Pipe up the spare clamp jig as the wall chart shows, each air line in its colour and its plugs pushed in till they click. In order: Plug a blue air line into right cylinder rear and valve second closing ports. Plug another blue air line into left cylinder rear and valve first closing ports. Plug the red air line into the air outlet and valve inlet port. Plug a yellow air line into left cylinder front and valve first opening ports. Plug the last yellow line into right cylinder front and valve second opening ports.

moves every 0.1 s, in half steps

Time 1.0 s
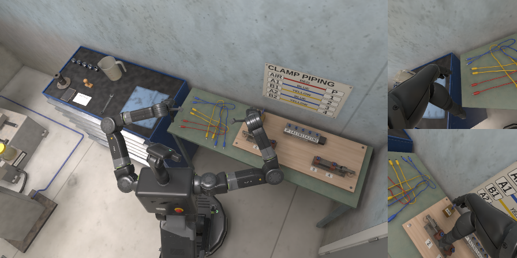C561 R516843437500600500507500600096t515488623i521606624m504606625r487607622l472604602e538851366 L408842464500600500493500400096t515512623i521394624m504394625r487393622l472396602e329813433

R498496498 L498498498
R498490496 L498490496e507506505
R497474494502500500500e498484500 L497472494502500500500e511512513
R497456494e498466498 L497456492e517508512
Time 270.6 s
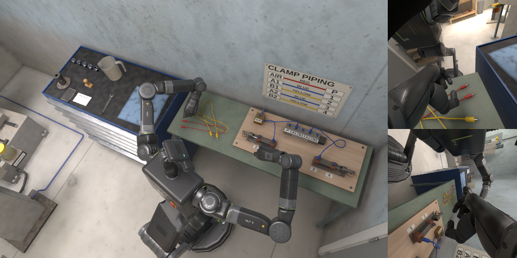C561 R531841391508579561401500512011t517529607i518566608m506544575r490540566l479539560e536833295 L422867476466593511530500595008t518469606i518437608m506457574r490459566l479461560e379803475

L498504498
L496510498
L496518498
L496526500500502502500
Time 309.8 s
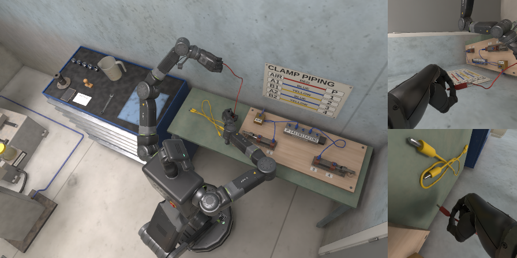C561 R497880475562544565424511564000t518538607i520551608m506545562r490542556l478542551e531839367 L485773483568564537452500588000t517462608i519449608m507455563r490457556l478458551e387786465

hold
hold
Rr500501500
R500492498 L502500496
R500482496 L504506496500500498500
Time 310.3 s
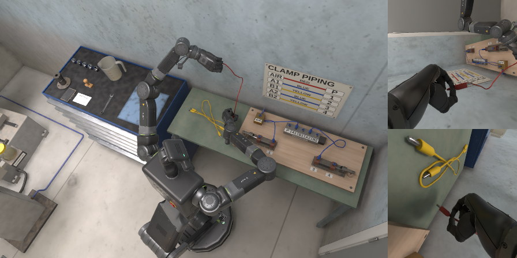C561 R497880475562544565424511564000t518538607i520551608m506545562r490543556l478542551e531838367 L485774483568564537452500588000t517462608i519449608m507455563r490457556l478458551e387786465

R505464493 L507514493502498496500
R511446491 L511522493501498494500
R523430484502500498500e510444479 L515530492501498492500
R536422478e513436467 L519538492503498490500
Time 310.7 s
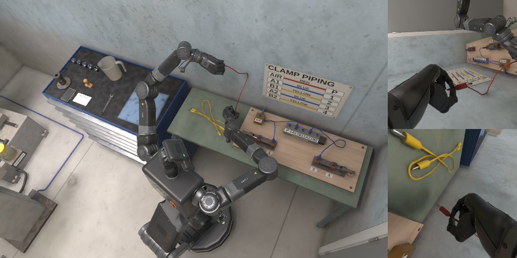C561 R499871474562544565424511564000t518538607i520551608m506545562r490543556l478542551e532830364 L487777483569561538451501587000t517462608i519449608m507455563r490457556l478458551e384789468

R550416473502498496500e514434454 L523544490503498490500
R559414468502498496500e514432440 L527548489503498488500
R567416463502498496500 L529554489505498487500
R571416465501498494500t501512493i502488492 L529556487505498485500t502486492i503512492
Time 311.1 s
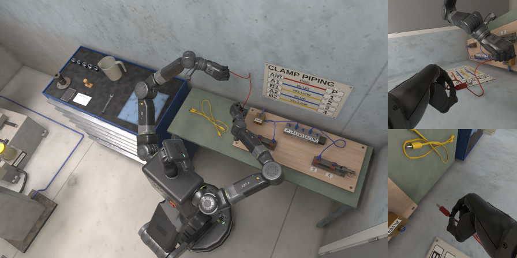C561 R512852467562541567424513563000t518538607i520551608m506545562r490543556l478542551e535816352 L493789481574554541450503586000t517462608i519449608m507455563r490457556l478458551e380795472

R571420465501498494500t501511494i502489493 L531558485503498488500t502487492i503511492
R569422465502498496500 L531556485503498488500e497522510
R571432461500498496500 L533556485503498490500
R572446457499498494500 L532556483503498490500
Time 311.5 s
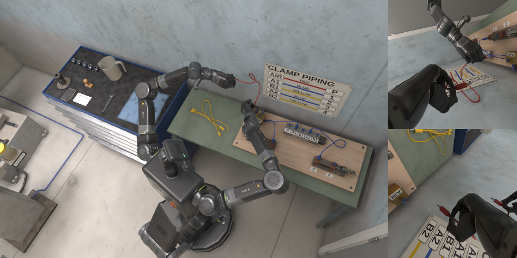C561 R525837461562538568423515562000t518538607i519551608m506545562r490543556l478542551e535805338 L500800479577547543449505586000t517462608i519449608m507455563r490457556l478458551e379801474

R574464455501498494500t501512493 L534558479501498492500
R578482450502498496500 L536560478501498492500
R577498444502498496500i503488492e510522441 L538558476501498494500
R581510440t502513493 L540558474501498494500
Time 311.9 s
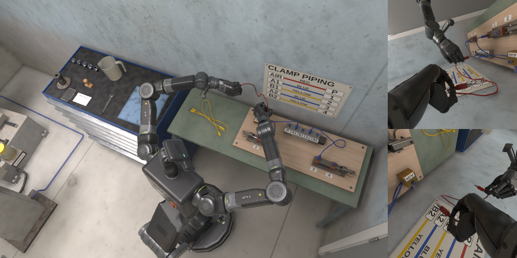C561 R542831452563535570423517561000t518538607i519551608m507545562r490543556l478542551e537806326 L508812476579541545447507585000t517463607i519449608m507455563r490457556l478458551e383805476

R579518442500498496500t502513492i503487491 L540558474503500494500e532502497
R577522446500498496500t502514492 L538558474503500494500
R574526457502498496500 L538556476501498492500
R567534467502498496500t502515491i503486490 L538556478501498494500
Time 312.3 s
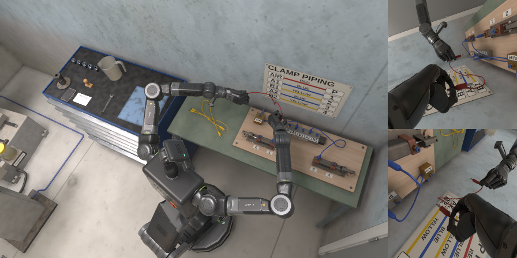C561 R561836439563533571422518560000t518538607i519551608m507545562r490543556l478542551e540817315 L518827470580537547447509584000t517462607i519449608m507455563r490457556l478458551e390804475

R559546484 L539560484502498496500
R552556501500500496500e507534513 L537560490502500496500
R544564516t502516490i503485489e506532523 L536560496500500496500
R533566525 L534560503
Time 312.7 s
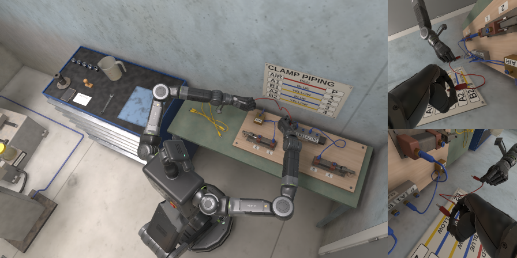C561 R572846438563532571422520560000t518538607i519551608m506545562r490543556l478542551e541826317 L526838467581534547447509584000t517462607i519449608m507455563r490457556l478458551e400805472

R521564526t502517490 L533558505502500498500
R512558521t502517489 L529560505502500498500
R506542520 L525554506
R500530516 L521548506
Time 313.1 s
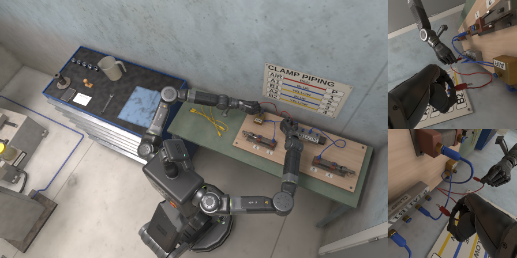C561 R577861443563532571422520560000t518538606i519551608m506545562r490543556l478542551e542833323 L534853469581533548447510584000t517462607i519449608m507455563r490457556l478458551e408815473

R498520516 L515544505
R498510518 L510538503
R500504520 L506530501
R502500520 L504524498
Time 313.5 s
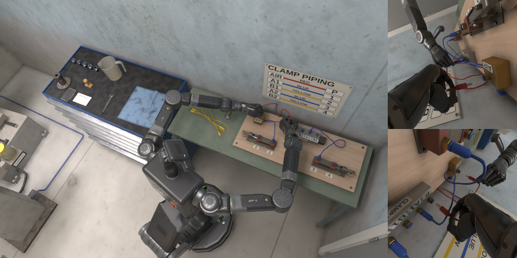C561 R578864447563532571422520560000t518538606i519551608m506545562r490543556l478542551e542836327 L537862470581533548447509584000t517462607i519449608m507455563r490457556l478458551e411827474

R502496516e500498520 L502516496
R499496510e502496518 L500510496
R498496504 L498504498
hold
